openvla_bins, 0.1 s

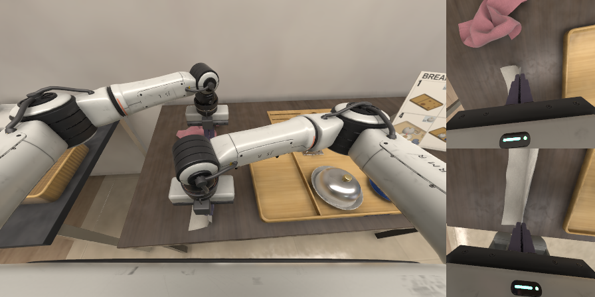R -42 178 430, 0 62 78, 100 -3 2, 2. L -49 -16 582, 0 63 78, 100 -4 3, 2. Base. Head 0 52. Camera 1360, 0 -62 -78

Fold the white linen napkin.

133 131 132 128 128 128 7 134 131 132 128 128 128 6 128 128 128 128 128
